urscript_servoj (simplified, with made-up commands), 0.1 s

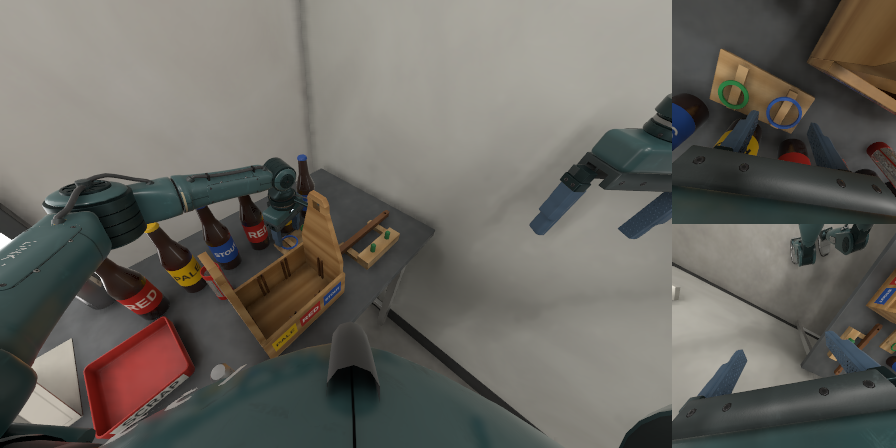R joints 139 73 -115 120 -67 103 -134, 341 -322 336, 0 0 -100, 0 100 0, 110. L joints 78 27 -94 71 79 -79 109, 556 172 60, 3 7 -100, -89 46 1, 69. Torso joints 419. Base. Head 3 45. Camera 111 4 550, 71 4 -70, 5 -100 0
right: servoj([2.4277, 1.2780, -2.0044, 2.0924, -1.1696, 1.7910, -2.3316])
right: rq_move(0)
left: servoj([1.3598, 0.4672, -1.6348, 1.2322, 1.3764, -1.3861, 1.8948])
left: rq_move(96)
set_torso([0.419])
set_base([0.000, 0.000, 0.0000])
set_head([0.0524, 0.7799])

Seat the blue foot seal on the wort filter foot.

left: servoj([1.3189, 0.4509, -1.6403, 1.1959, 1.3524, -1.3472, 1.8831])
